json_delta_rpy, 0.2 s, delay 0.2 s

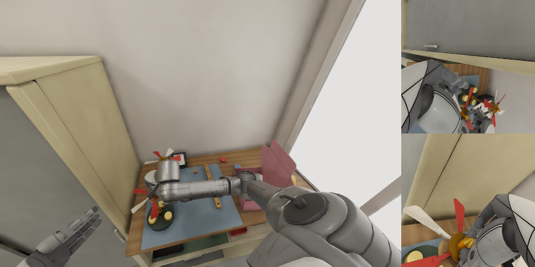R 557 -68 1046, 1 2 -100, 93 38 2, 4, tips 17 37 122, 19 64 123, 7 49 68, -11 47 60. L 466 114 1212, 54 -84 -1, -45 -30 84, 104, tips 9 10 133, 25 -112 135, 6 -113 135, -11 -113 131. Base. Camera 129 -48 1627, 69 -45 -56, -55 -84 0

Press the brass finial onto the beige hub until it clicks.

{"right": {"position": {"x": 1.3, "y": -0.5, "z": -1.8}, "rotation": {"roll": 0.2, "pitch": -0.2, "yaw": 5.1}, "grip": 0.00}}
